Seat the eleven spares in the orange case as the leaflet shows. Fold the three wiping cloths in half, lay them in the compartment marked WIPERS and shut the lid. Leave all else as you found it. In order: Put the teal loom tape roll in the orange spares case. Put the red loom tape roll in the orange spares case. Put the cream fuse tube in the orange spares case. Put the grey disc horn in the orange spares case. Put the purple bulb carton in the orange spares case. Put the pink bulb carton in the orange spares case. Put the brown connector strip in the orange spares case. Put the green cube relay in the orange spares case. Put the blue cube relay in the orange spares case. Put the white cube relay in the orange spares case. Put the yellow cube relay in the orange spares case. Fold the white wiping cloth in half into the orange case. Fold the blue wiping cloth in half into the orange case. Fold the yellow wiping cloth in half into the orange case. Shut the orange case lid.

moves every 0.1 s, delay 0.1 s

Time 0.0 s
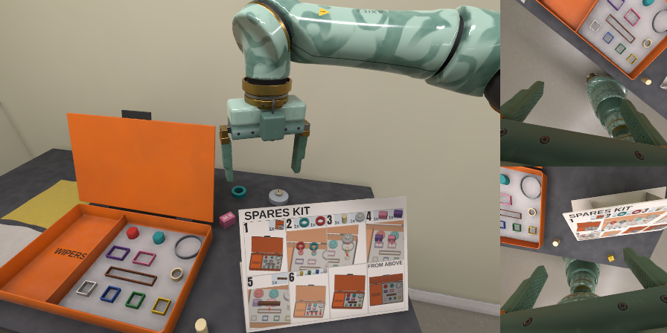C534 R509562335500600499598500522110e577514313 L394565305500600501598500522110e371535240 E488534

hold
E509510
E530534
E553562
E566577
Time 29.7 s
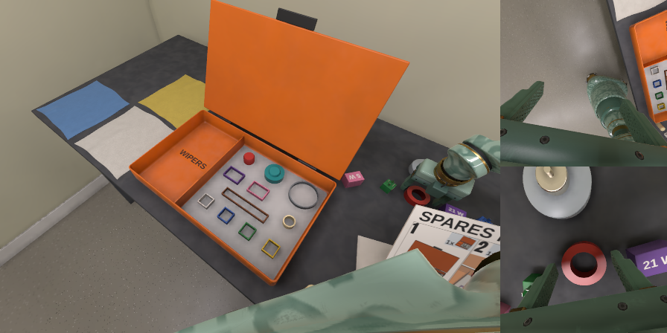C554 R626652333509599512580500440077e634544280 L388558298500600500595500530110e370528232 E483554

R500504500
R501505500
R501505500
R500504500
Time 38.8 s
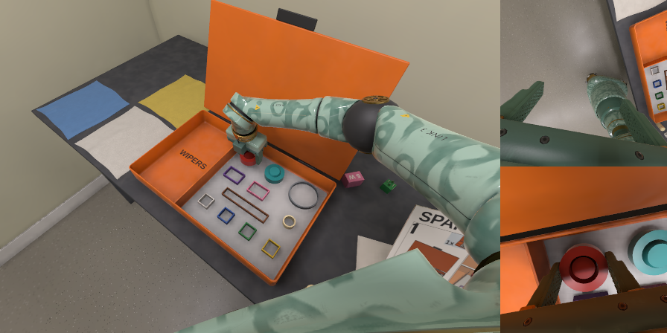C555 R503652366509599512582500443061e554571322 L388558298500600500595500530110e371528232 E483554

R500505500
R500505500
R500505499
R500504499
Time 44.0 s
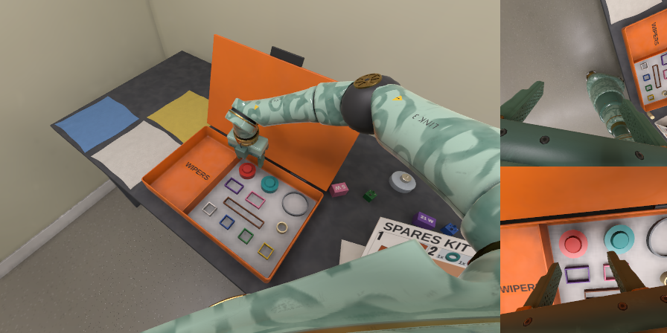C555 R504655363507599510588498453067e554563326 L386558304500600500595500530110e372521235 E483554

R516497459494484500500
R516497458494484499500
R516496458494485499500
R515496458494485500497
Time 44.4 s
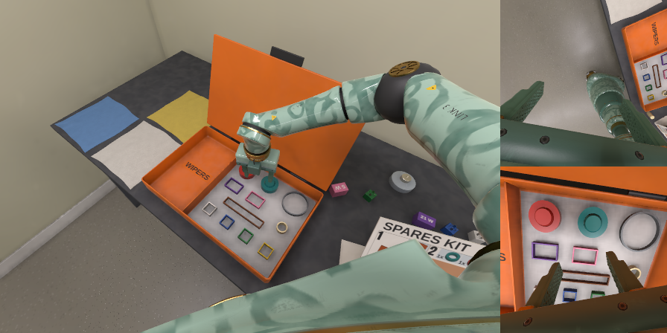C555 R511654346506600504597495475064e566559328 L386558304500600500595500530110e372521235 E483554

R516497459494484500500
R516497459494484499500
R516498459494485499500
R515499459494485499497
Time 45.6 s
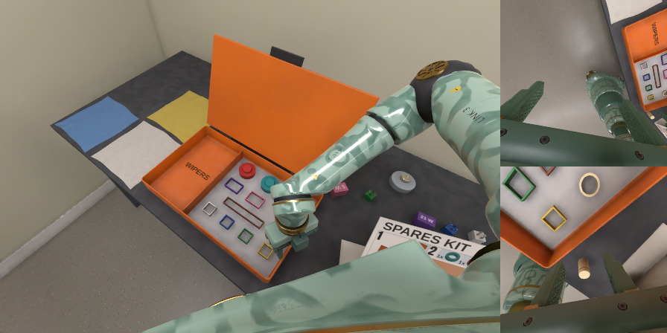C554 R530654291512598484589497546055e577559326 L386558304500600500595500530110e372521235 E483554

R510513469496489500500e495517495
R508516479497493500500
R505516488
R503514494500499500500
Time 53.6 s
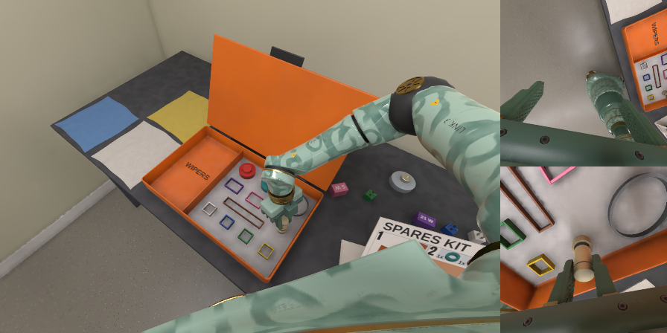C555 R529669316515597480579500561025e572564325 L386558304500600501595500530110e372521235 E483554

R500505499
R500504500
R500504500
R500504500
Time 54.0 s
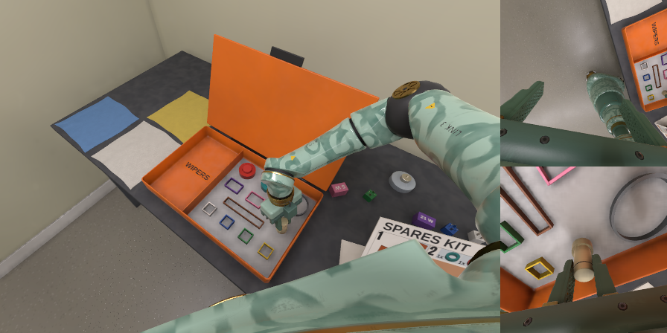C554 R529671316515597480579500561025e571566325 L386558304500600501595500530110e372521235 E483554

R501505500
R501505499
R500504499
R500503500
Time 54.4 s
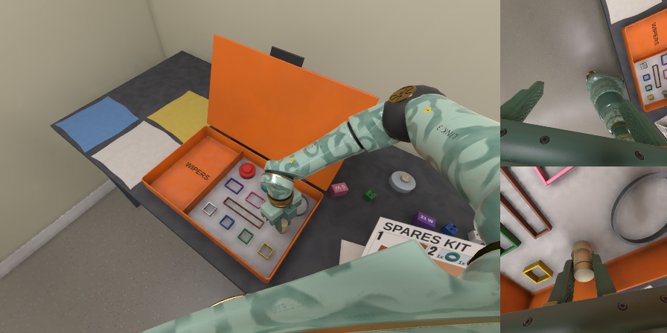C555 R529673316515597480579500561025e571567324 L386558304500600501595500530110e372521235 E483554

R500502500
R500501500
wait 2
R500501500500500500521
hold
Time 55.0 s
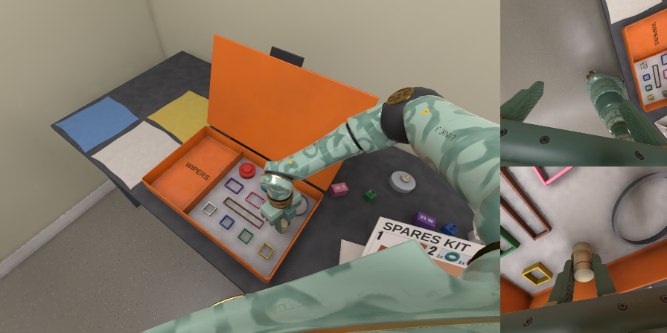C554 R529674316515597480579500561025e570568324 L386558304500600501595500530110e372521235 E483554

hold
hold
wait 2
R500493500
R499485501
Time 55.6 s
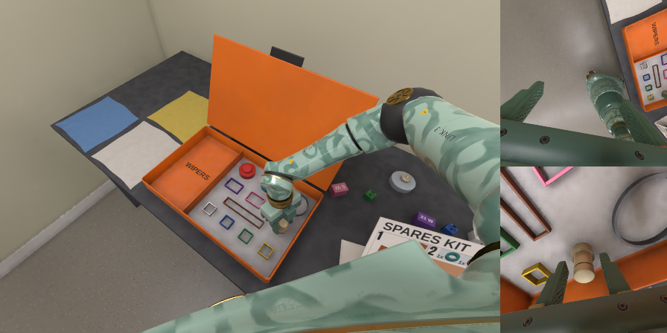C554 R529674316515597480579500561046e570568324 L386558304500600501595500530110e372521235 E483554

R498477503
R499472503500500500503
R501466504500502500500
R505463505501505500500
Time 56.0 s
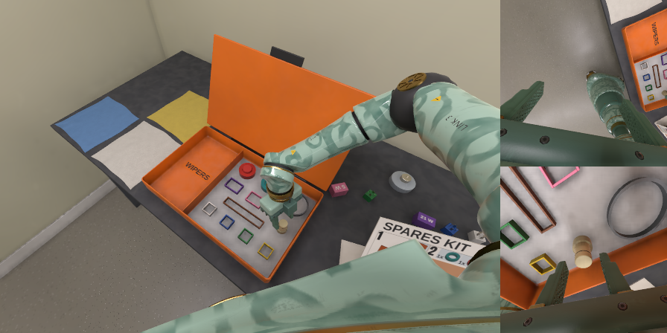C554 R528665317515597481579500561047e573562326 L386558304500600501595500530110e372521235 E483554

R509468505502510501500
R512474505502514501500
R515476506503516501500
R516477506503517501500
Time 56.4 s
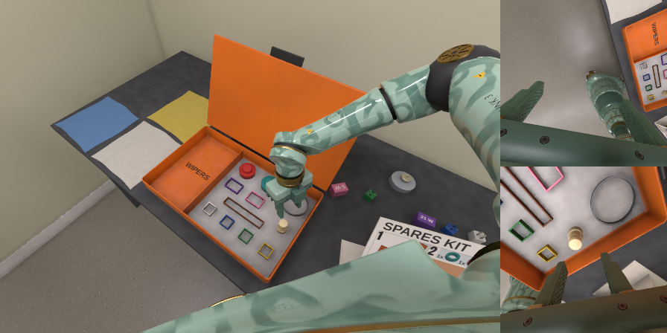C554 R531651320511598481587500549049e582552326 L386558304500600501595500530110e372521235 E483554

R517478505503516501500
R517478505503516501503
R517478505503516501500
R518478505503516501500
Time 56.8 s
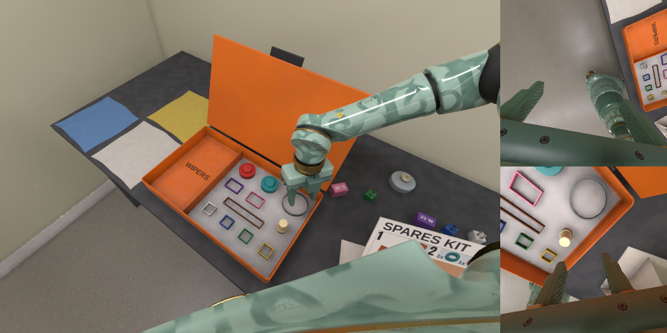C554 R539641323505599485597499525052e595545322 L386558304500600501595500530110e372521235 E483554

R519479505503516501500
R520480504503516500500
R525478503503516500500
R532476502503516500500
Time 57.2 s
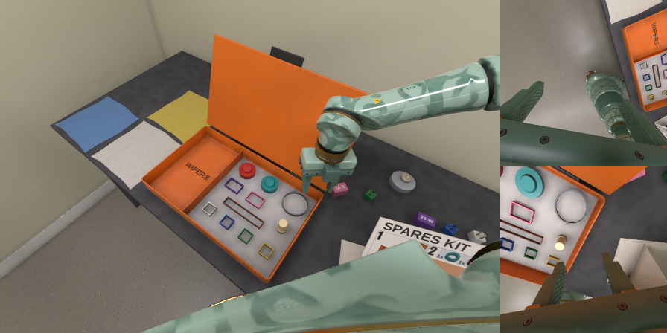C554 R547631325500599489600500500052e608541315 L386558304500600501595500530110e372521235 E483554

R537477501503515499500
R540478500503515498503
R542479499503516498500
R542481500503516499500
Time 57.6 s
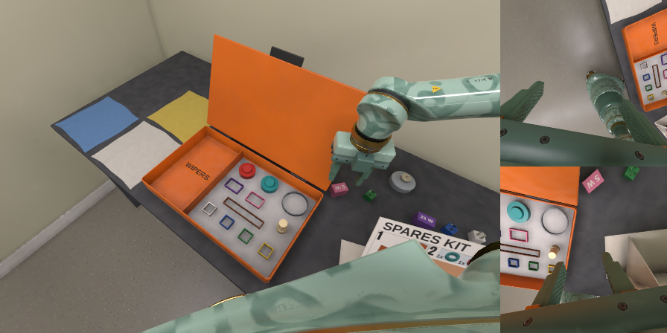C554 R563621326499600494597500476055e623538300 L386558304500600501595500530110e372521235 E483554

R543484502503515499500
R545488505503514498500
R546493510503511497500
R546498513503508497500
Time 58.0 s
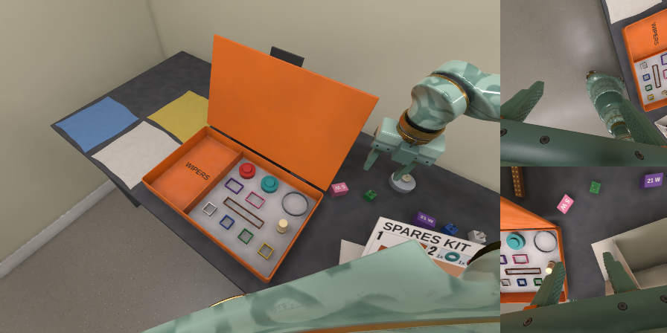C554 R582613327499600500589501454055e634541280 L386558304500600501595500530110e372521235 E483554

R545502516504506497500
R544505518504505497503
R543507520503505497500
R543509522503505497500e499502500
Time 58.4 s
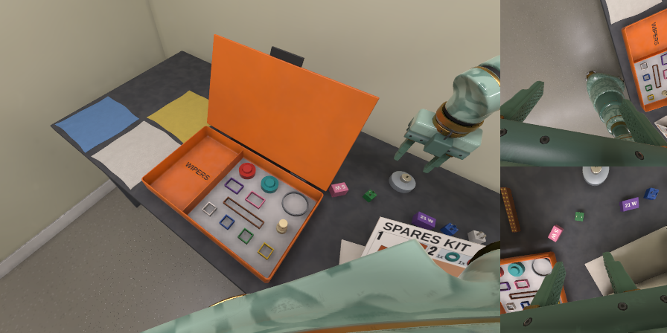C554 R601614334503600505584501445056e637543271 L386558304500600501595500530110e372521235 E483554

R541510524503504497500e499501504
R539511525503502498500e497499511
R538512527502500498500
R536512529502500497500
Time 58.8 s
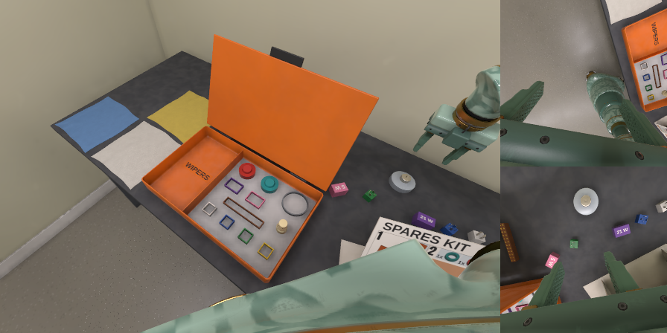C554 R619619344506599508580501440058e636543273 L386558304500600501595500530110e372521235 E483554

R530511526502500498500
R524509521502499498503
R518507516502499498500
R513505512
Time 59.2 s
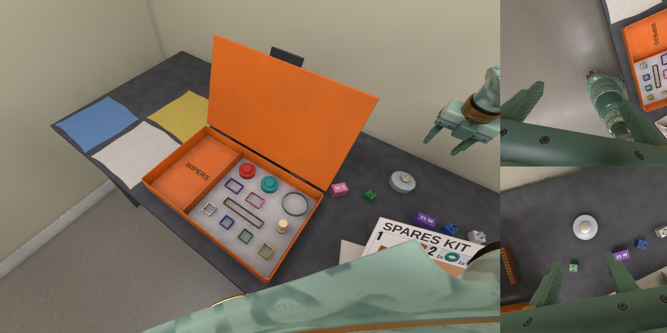C555 R632624355508599511580500440061e633541282 L386558304500600501595500530110e372521235 E483554

R507502506
hold
hold
hold
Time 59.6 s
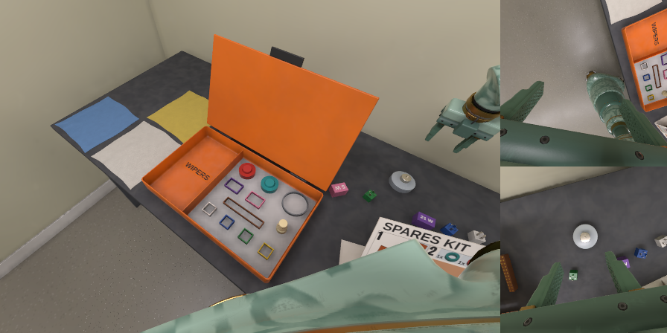C555 R636625358509599512580500440061e632541286 L386558304500600501595500530110e372521235 E483554

hold
hold
R500502500 L500502500
R500508500e500510499 L500508500e500507500
R500515500e501520498 L500515500e499514500
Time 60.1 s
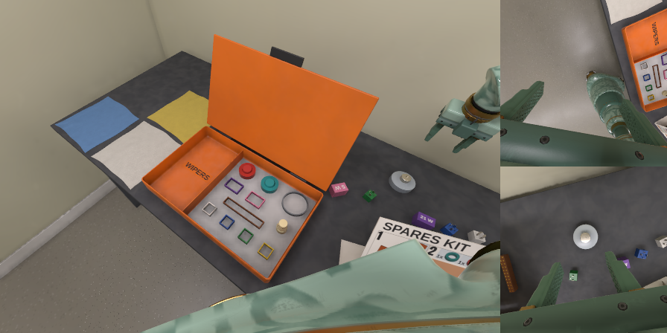C554 R636625358509599512580500440061e632540286 L386559304500600501595500530110e372521235 E483554

R500522499e501525498 L500521500e499521501
R500526500e500525500 L500526500e498524501
R500529500e499526502 L499529500e497526500
R500526500e500525501 L499526500e498524501
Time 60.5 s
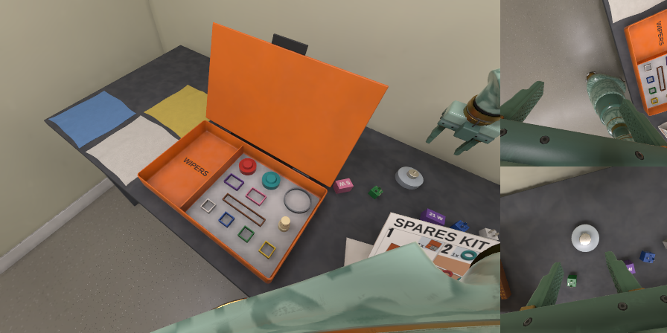C555 R637626356509599512580500440061e632540284 L387560302500600500595500530110e372520233 E483554

R500522500e500523500 L500522500e498522501
R500521499e501521500 L501521499e498522501
R500519500e501520500 L501520499e498521501
R500514500e501518498 L500514499e499518501
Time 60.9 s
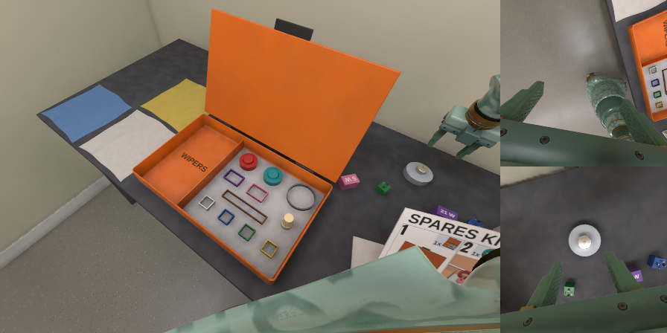C555 R637627354509599512580500440061e633541282 L387560300500600500595500530110e371520231 E483554

R500507500e501511498 L500506499e499512500
hold
hold
hold
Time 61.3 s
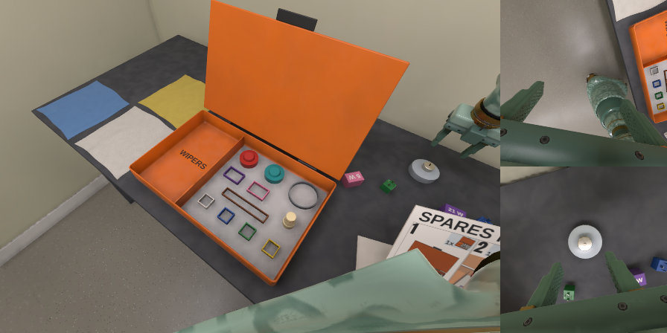C555 R638625353509599512580500440061e634541280 L388558299500600501595500530110e371521230 E483554

hold
R500501500500500500497
R500504500
R501509500 L500500499
